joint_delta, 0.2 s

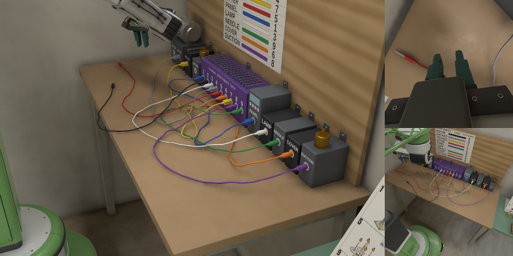R joints -20 52 -82 95 42 -94 60, 606 510 952, 15 15 -98, 75 -66 1, 24. Torso joints 551. Base. Camera 121 -1336 1553, 32 82 -48, 93 -37 -2

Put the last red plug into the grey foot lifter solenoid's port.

R477507491490519529428500 B500500500
